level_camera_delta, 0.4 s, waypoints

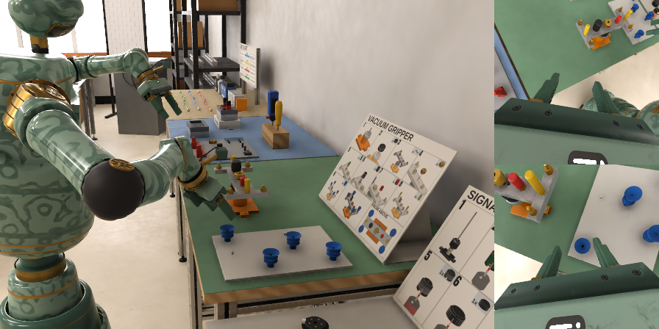R -62 462 1030, 43 80 41, 68 1 -74, 60. L -247 317 1480, 57 77 -28, -44 -1 -90, 64. Base. Camera 555, 0 32 95, 100 0 0

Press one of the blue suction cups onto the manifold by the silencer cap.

R506518494500500500500 L500501500500500501500 B500500500
